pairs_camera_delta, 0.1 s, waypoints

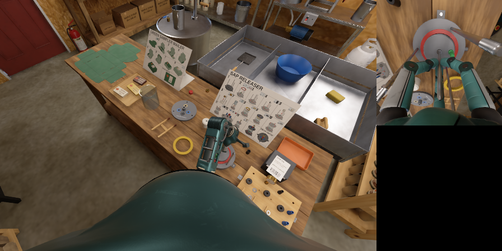R 180 105 808, 0 55 83, -93 31 -20, 6, tips 0 -11 152, 10 6 152, -10 6 152. Base. Head 1 57. Camera 862, 0 -54 -84

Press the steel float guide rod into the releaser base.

position x=+0 y=+0 z=+0 rotation rx=+0.6 ry=-0.5 rz=+0.2 grip=+13 thumb thumb_x=+0 thumb_y=-8 thumb_z=+0 index index_x=+7 index_y=+4 index_z=-1 middle middle_x=-6 middle_y=+4 middle_z=+0 | base forward=+1 left=+0 turn_left=+0.0 | head pan=+0.3 tilt=+0.0
